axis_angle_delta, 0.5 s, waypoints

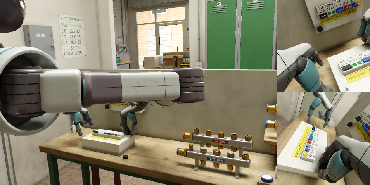R 723 -101 963, -1 0 -100, 25 97 0, 18, tips 21 37 154, 34 75 155, 9 76 155. L 664 152 964, 9 -26 -96, -100 -1 -9, 50, tips 21 -10 153, 22 -106 155, 9 -54 93. Base. Camera -388 -790 1421, 86 48 -19, 48 -88 -5

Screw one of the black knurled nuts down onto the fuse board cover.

right position: 0.0 -0.1 -0.2; rotation: -0.02 0.00 -1.00 4.5; gripper: 0.0; thumb: 0.5 4.3 -1.9; index: -0.3 -1.9 -0.8; middle: -0.1 -1.9 -0.9
left position: 0.0 0.0 0.0; gripper: 5.1; thumb: 0.0 0.0 0.0; index: 0.0 0.0 0.0; middle: 0.0 0.0 0.0
base: 0.0 0.0 0.0
